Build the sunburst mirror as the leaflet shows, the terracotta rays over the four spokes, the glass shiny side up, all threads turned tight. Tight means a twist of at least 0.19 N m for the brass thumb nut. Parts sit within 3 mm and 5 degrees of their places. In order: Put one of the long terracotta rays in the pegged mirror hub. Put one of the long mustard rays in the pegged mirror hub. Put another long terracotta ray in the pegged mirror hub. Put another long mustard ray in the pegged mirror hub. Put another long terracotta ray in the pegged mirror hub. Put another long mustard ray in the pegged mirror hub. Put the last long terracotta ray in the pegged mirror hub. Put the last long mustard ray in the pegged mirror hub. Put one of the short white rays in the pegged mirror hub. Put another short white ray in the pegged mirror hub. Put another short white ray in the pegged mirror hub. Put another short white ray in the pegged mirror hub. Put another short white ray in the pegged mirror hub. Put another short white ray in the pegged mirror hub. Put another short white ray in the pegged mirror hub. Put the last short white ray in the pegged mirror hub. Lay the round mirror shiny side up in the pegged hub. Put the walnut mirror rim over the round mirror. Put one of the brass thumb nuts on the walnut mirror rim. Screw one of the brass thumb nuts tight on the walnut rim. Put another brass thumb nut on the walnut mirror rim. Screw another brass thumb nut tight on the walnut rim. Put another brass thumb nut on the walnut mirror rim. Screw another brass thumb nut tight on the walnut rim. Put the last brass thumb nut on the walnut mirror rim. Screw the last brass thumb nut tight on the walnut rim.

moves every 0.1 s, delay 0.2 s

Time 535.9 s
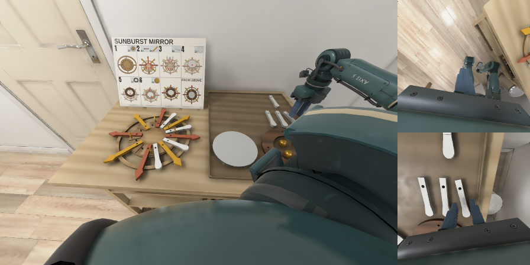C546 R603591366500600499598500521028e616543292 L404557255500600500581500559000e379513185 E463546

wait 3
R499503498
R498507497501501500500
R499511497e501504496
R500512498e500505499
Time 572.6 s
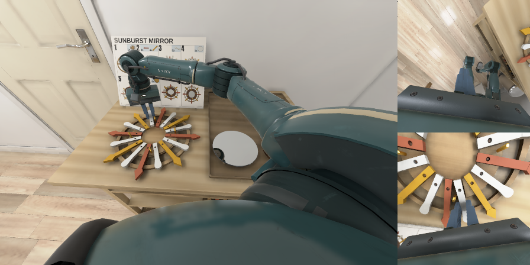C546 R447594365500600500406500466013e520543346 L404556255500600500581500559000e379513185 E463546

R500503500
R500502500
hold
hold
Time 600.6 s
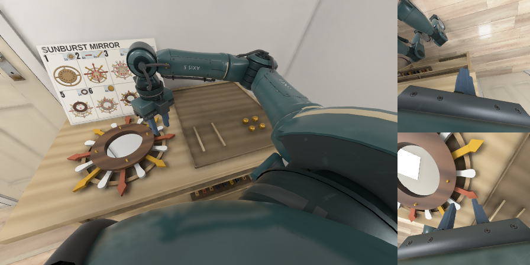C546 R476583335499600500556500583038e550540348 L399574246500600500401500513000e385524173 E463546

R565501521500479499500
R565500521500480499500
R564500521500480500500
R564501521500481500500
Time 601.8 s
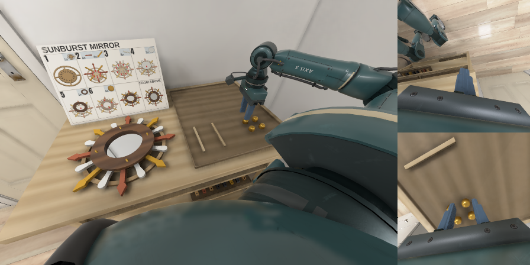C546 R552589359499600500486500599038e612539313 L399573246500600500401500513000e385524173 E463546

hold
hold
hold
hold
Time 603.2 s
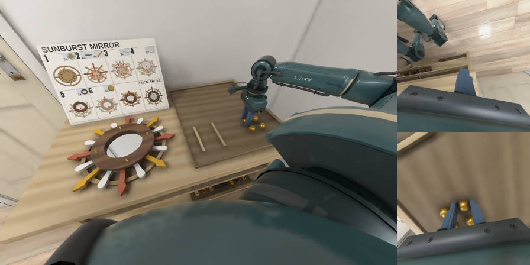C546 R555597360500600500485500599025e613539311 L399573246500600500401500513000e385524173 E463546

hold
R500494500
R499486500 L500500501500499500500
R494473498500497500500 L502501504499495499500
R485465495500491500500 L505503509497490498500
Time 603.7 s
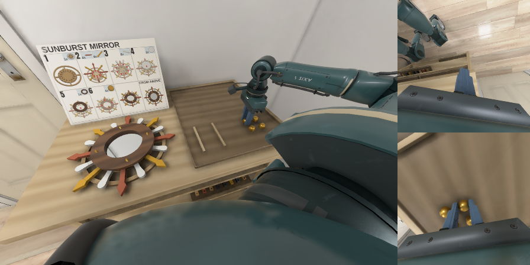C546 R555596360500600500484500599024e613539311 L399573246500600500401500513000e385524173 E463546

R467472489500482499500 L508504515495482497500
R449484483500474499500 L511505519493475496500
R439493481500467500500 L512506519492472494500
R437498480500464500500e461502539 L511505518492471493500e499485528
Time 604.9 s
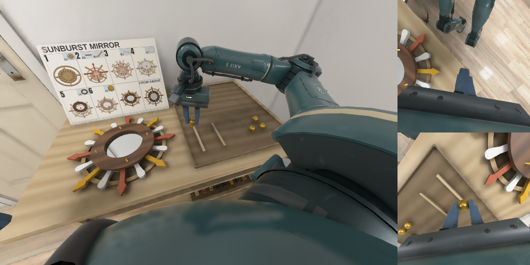C546 R496583340500600500400500509024e570542345 L412578266534594495444516419000e382517195 E463546

R446499483500459501500 L509502520502469490500
R445500482500459500500 L509503520503470490500
R443500481500459500500 L508504521504470490500
R440500480500460501500 L507505521505470491500e499511489
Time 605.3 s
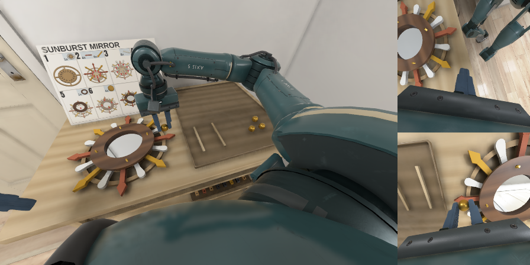C546 R472582333500600500414500450024e545541348 L416580275546587515489522403000e381520193 E463546

R438499480500462501500 L507507522506470492500e499511491
R439499480501465501500 L507510522506470492500e498512494
R444501482501472501500 L506514522506472493500e497513500
R452502485500479501500 L506517521506476495500e497507508
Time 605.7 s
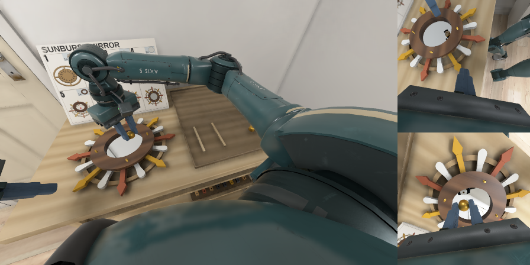C546 R446582324500600499458499409024e518540342 L419582285544579543536528411000e381524189 E463546

R464504490500487501500 L507516516504485497500e497505512
R476505493500493501500 L507513511e497508513
R486504497 L504509506e498506509
R493503499 L501505503
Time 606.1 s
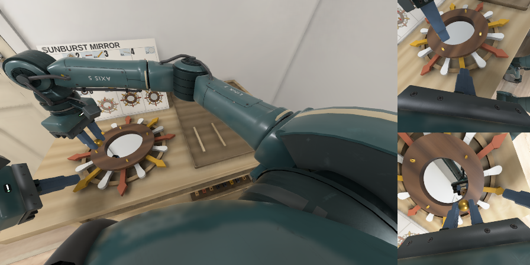C546 R425584317500600500491500400024e498539331 L422589293532571562566530431000e380528192 E463546

hold
hold
hold
hold
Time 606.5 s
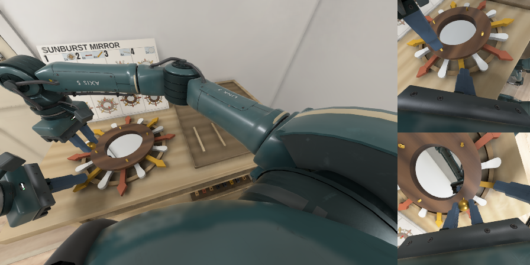C546 R421585316500600499493499400024e495539328 L423592295532571563567530432000e379529194 E463546

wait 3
L500501500
L500502500
L500503500
L500503500
L500503500
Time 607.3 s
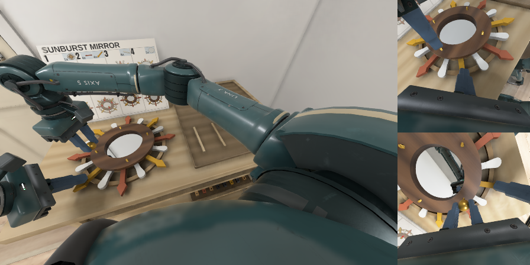C546 R421585316500600499493499400024e495539328 L423592295531571563567531432000e379529194 E463546

L500504500
hold
L500503500500500500500
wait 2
R500505500
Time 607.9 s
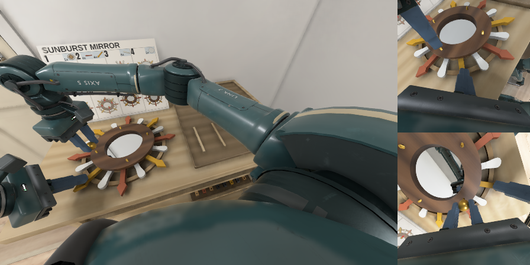C546 R421585316500600499493499400024e495539328 L423593295532571563566531432000e379530194 E463546

R500509500
R500510501
R499508501
R499507500
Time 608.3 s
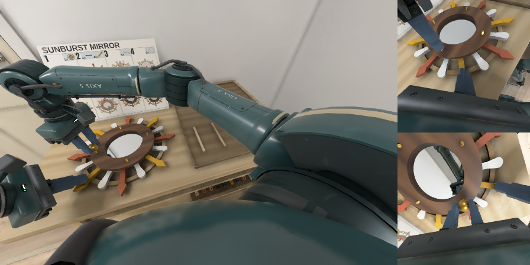C546 R421588316500600499493499400024e495540328 L423593295532571563567531432000e379530194 E463546

R500505500
R500504500
hold
hold
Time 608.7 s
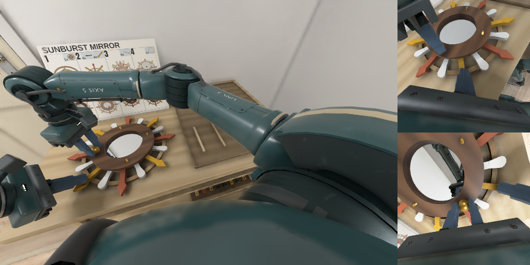C546 R421590316500600500493500400024e495541328 L423593295531571564567531432000e379530194 E463546

R500500500
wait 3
R500501500500512499500
R500502500500526499500
R500502500500541500500
R500502500500552500500
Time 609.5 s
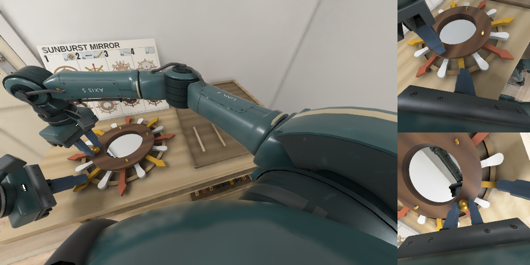C546 R421590316500600500480500402024e495541328 L423593295532571563567531432000e379530194 E463546

R500502501499557500500
R500502501499558500500
R500502501500558499500
R500502501500558499500
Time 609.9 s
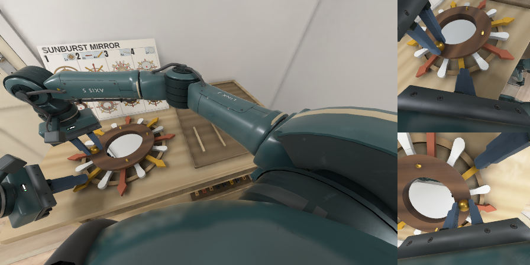C546 R421590316500600499417499444024e495542328 L423593295532570564567531432000e379530194 E463546

R500502501500558500500
R500502501500558500500
R500502501499558500500e500507500
R500502501499558500500
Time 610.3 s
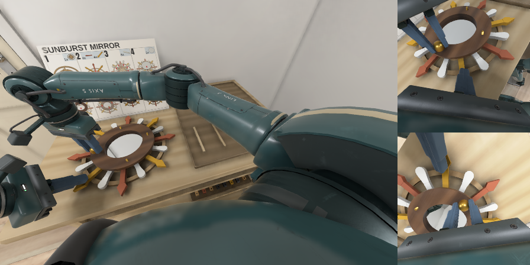C546 R421590316500600500404500528024e495542328 L423593295532570564567531432000e379530194 E463546

R501502501500558499500
R501502501500558499500
R501502501500558499500
R501502501499558499500
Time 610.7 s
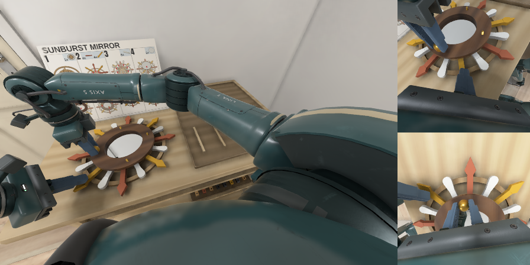C546 R421590316499600500460500591024e495544328 L423593295532570564567531432000e379530194 E463546

R501502500499558499500
R501502500499558499500
R501502500499558499500
R501502500500558499500
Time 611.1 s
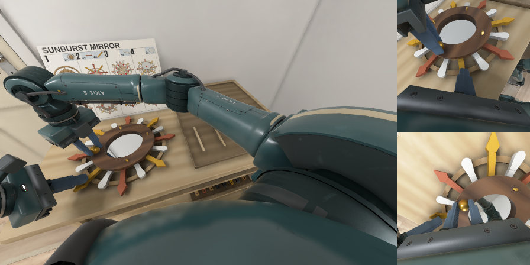C546 R421590316499600500545500590024e495544328 L423593295532570564567531432000e379530194 E463546

R501502500500558499500
R501502500499558500500e498508499
R500502500499558499500
R500502500499558499500
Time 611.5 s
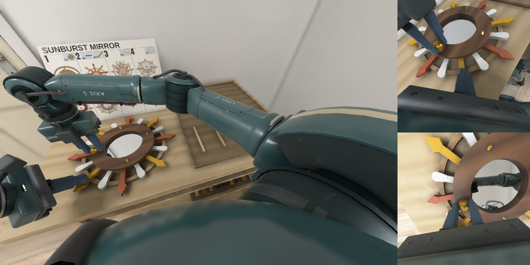C546 R421590316500600500597500523024e495545328 L423593295532571564567531432000e379530194 E463546

R500502500500558500500
R500502500500556499500
R500502500500546499500
R500502500500533500500
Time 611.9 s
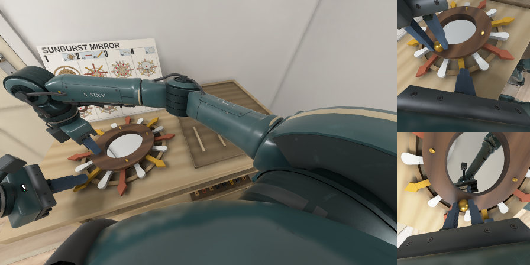C546 R421590316500600500580500440024e494547327 L423593295531571563567531432000e379530194 E463546

R500502500499518500500
hold
hold
R500502500500487500510
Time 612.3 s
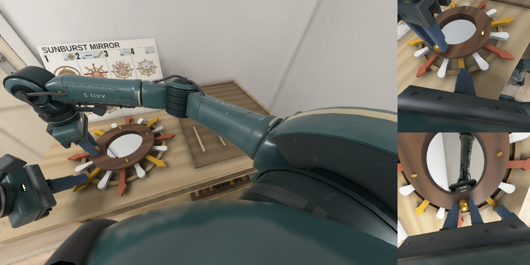C546 R421590316500600500549500413024e494548327 L423593295532571563567531432000e379530194 E463546

R500502500500473500508
R500502500500459500500
R500502500500448500500
R500502500500442500500
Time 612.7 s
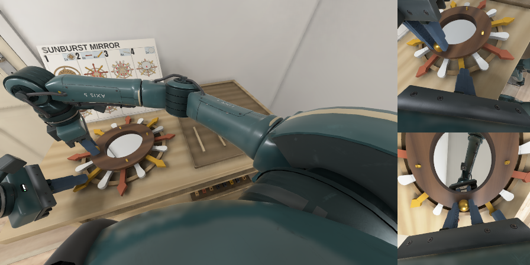C546 R421590316500600500570500429024e494548327 L423593295532571563567531432000e379530194 E463546

R500501500500441500500
R499500500500442500500
R499500501500443500500
R500500500500443501500
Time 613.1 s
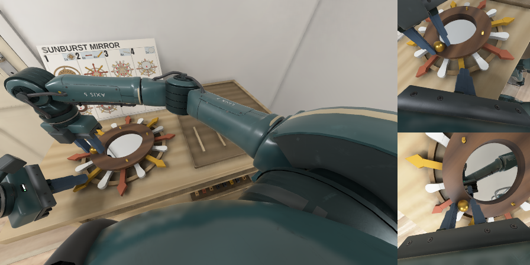C546 R421591316500600500600500507032e495546327 L423593295532571563567531432000e379530194 E463546

R500500500500442501500
R500500500500442500500
R499500500500443500500
R499501500500443500500
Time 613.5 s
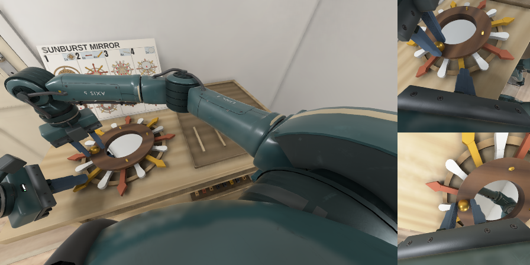C546 R421591316500600500559500581032e495545328 L423593295532571563567531432000e379530194 E463546

R500500501500442500500
R500500501500442501500
R500500500500443501500
R500500500500443500500
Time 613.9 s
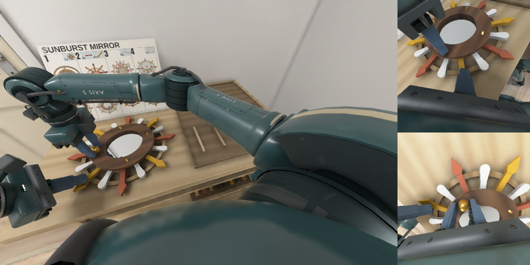C546 R421591316500600500476500597032e495543328 L423593295532571563567531432000e379530194 E463546

R500500500500442500500
R500501500500442500500e501502500
R500501501500443500500
R500501500500443500500
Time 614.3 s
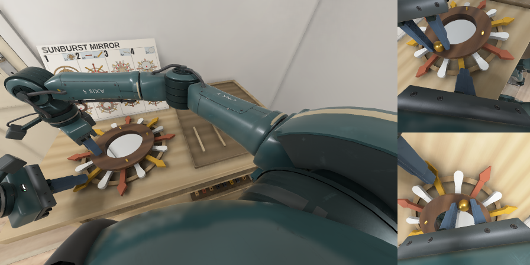C546 R421591316500600499410500544032e495542328 L423593295532571563567531432000e379530194 E463546

R499500500500442500500
R500500500500442500500
R500500500500442500500
R500500501500443500500
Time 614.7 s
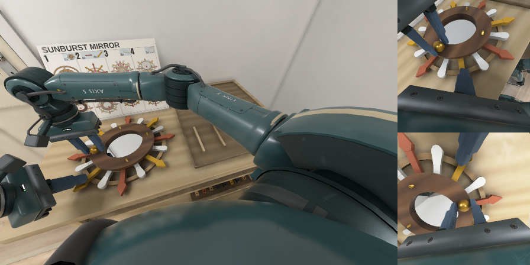C546 R421591316500600499409500459032e495542328 L423592295532571563567531432000e379530194 E463546

R500500500500445500486
R500500500500454500500
R500500501500469500500
R499500500500495500500
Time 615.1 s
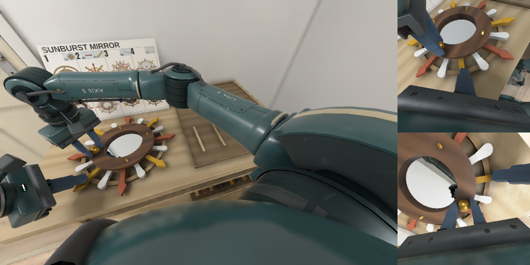C546 R421591316500600500470500405026e495541328 L423592295532571563566531432000e379530194 E463546

R499500500500520500500
R499500500500539500491
R499500501500552500500
R499500501500558500500
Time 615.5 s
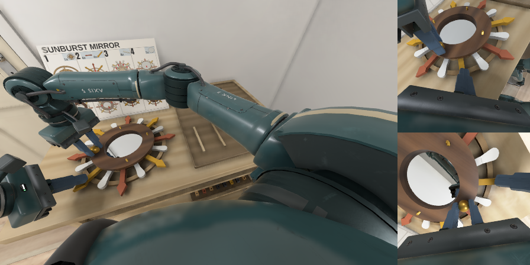C546 R421591316501600500466500406024e495541328 L423592295532571563566531432000e379530194 E463546

R499500501500559500500
R500500501500559500500e500506500
R500500501500559500500
R500500501500559500500
